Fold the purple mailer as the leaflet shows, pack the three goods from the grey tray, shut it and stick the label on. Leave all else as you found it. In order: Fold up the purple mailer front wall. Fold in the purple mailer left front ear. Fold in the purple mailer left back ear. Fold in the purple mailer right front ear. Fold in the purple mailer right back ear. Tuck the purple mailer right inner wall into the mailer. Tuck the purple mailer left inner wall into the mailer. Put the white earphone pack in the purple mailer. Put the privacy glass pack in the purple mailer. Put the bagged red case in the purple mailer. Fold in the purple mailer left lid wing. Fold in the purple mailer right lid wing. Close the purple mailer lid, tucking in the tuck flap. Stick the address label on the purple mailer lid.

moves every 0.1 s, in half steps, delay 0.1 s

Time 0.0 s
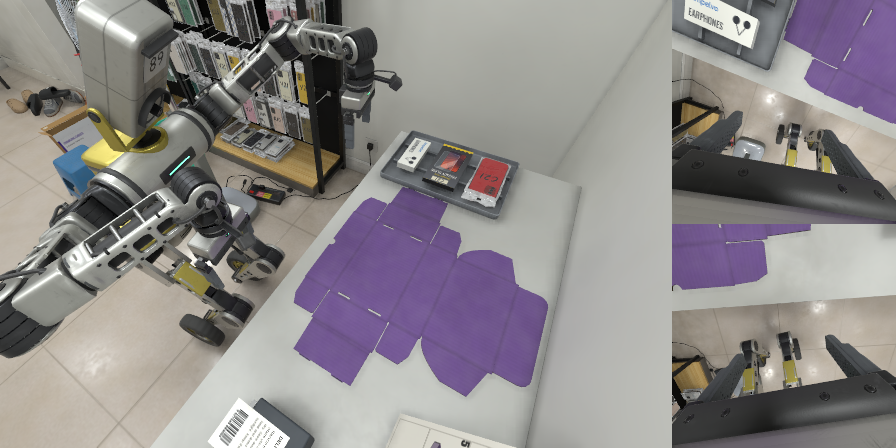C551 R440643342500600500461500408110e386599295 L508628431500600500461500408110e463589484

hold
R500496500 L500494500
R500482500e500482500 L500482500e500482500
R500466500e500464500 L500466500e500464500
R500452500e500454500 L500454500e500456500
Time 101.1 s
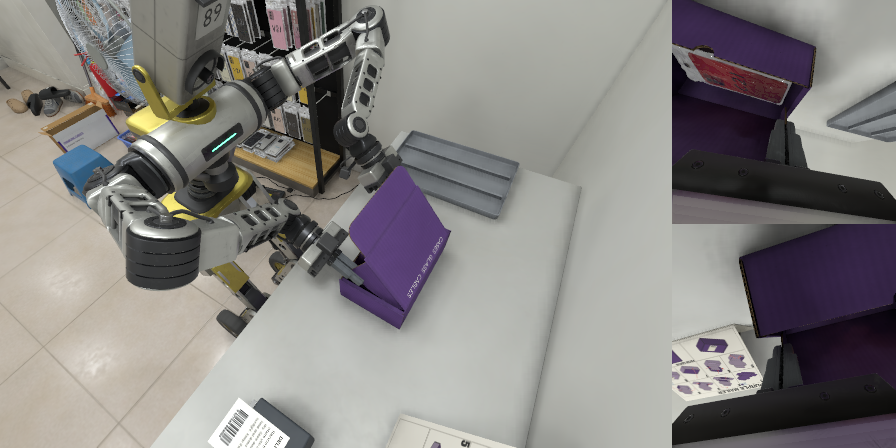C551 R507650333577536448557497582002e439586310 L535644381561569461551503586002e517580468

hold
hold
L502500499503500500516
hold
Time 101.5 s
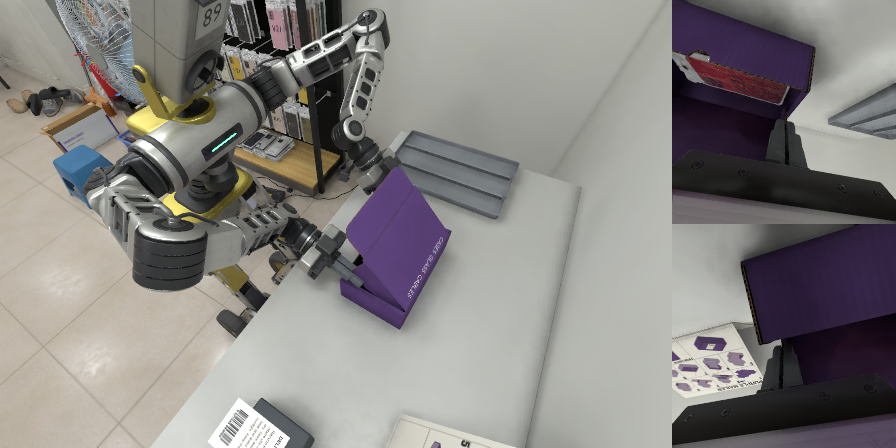C551 R507651332578534447557498582002e440587311 L535645381562567460552503585005e518581468

L502500499501500502500
L496490515503502505500
L490472539507504510500e479480549
L502468555513500522500
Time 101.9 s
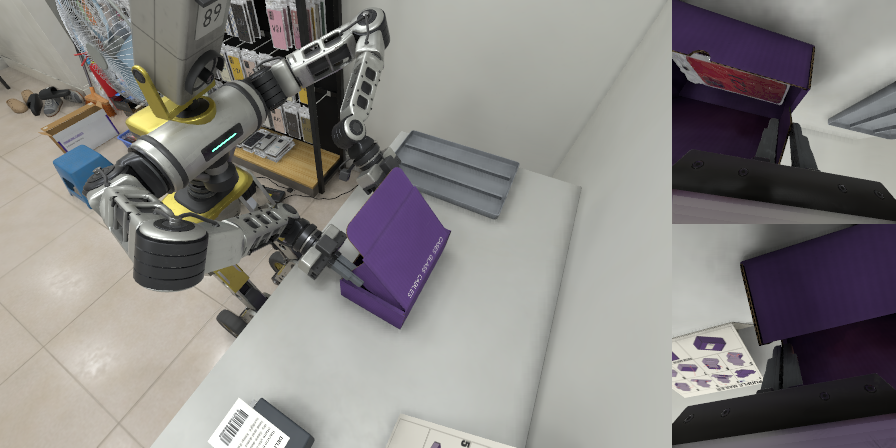C551 R507651333578533447556498583002e440587311 L535644382561569461552502585018e517581470

L529476562522490538500
L539476556523478543500
L533466543520466539506
L521460529521478529500
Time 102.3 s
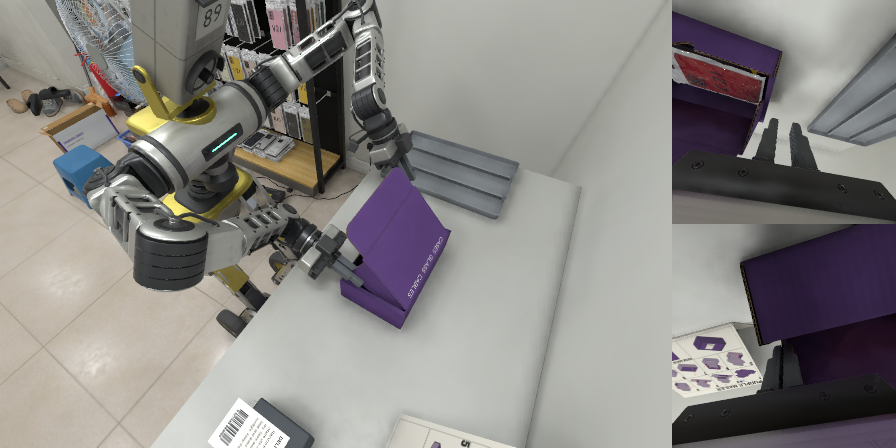C551 R507651333578533447556498583002e440587311 L539638394545586474546503589018e512577479

L515458518524508520509
L512464511524538510500
L508474501520556501506
L505480497517564496500e497496500
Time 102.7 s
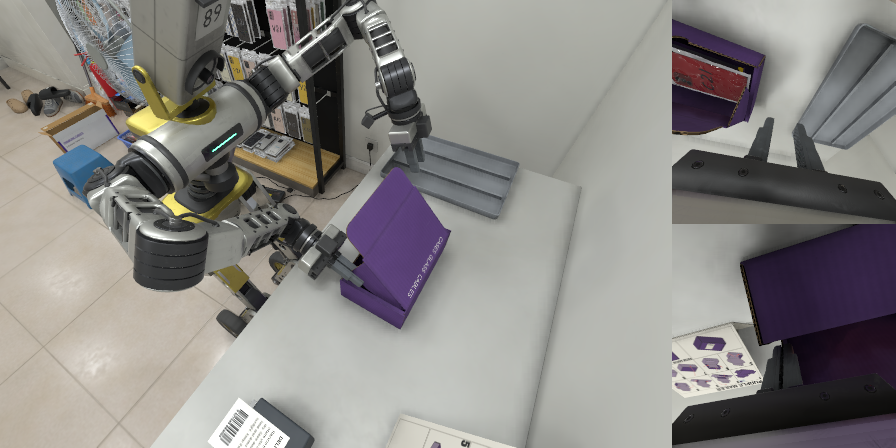C551 R507651333578533447556498583002e440587311 L543629399531595489549494587029e512574476

L504482495517566496505
L504480495517566496500
L504482495515566494505
L504482495515566494500
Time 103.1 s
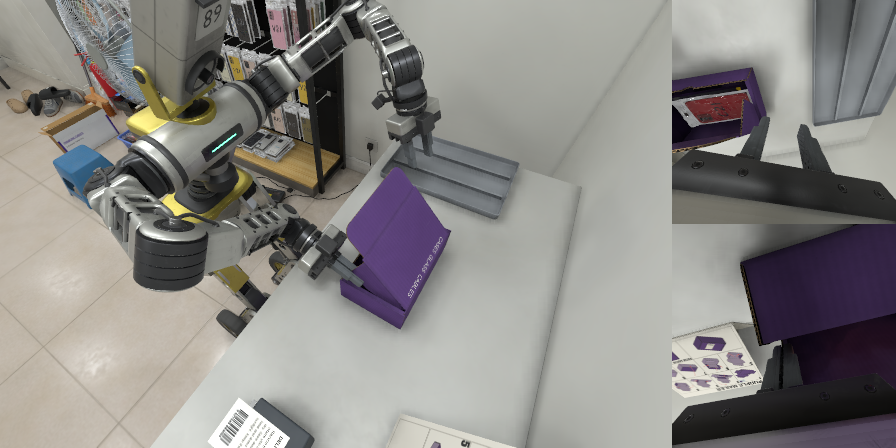C551 R507651333578533447556498583002e440587311 L544625398528595487583483553040e512574475

L504482495517566496505
L504482495517566496500
L505482497517566496506e500494493
L504482495517566496500
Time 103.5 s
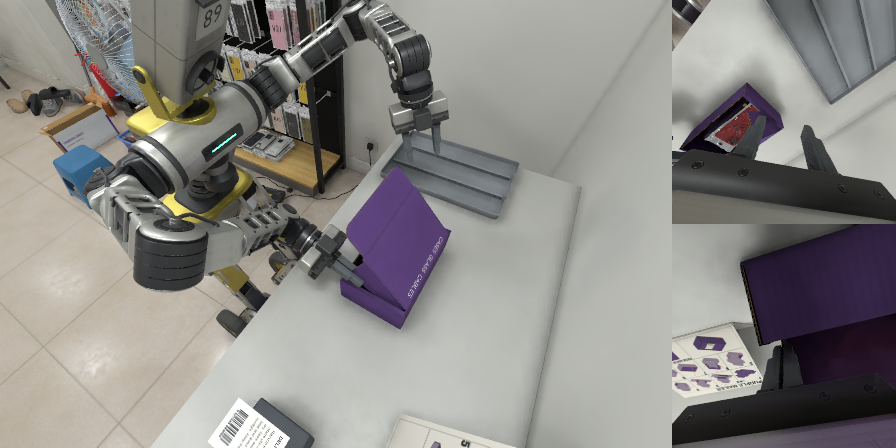C551 R507651333578533447556498583002e440587311 L545620397524596485597476499056e513574474

L504482495517564496505
L504482495517564496500
L504482495517564496505
L497482482516558498500
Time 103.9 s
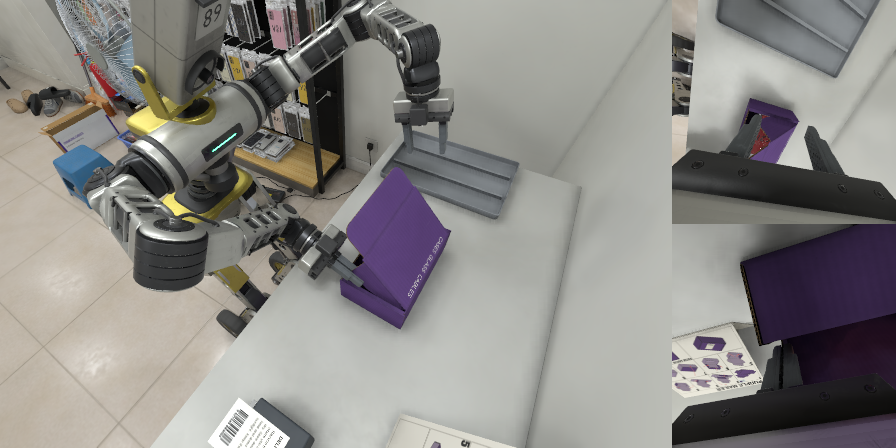C551 R507651333578533447556498583002e440587311 L546616396520597486584476451066e513574471

L488482462517552503500
L475486440515530511500
L462492419513500515500e495476396
L456496406513478518500
